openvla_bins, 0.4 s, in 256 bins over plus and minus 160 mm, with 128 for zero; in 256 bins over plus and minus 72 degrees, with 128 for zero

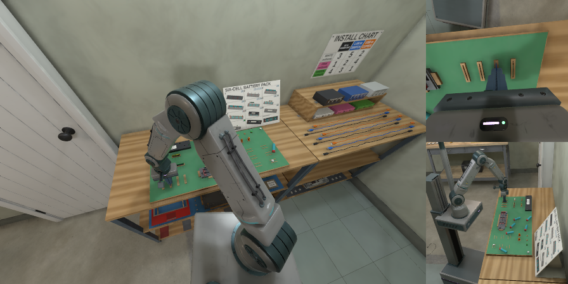R -221 200 726, 0 66 75, -96 21 -18, 1. Base. Camera 720, 0 -66 -75

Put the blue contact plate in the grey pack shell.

131 121 121 128 128 128 0 128 128 128
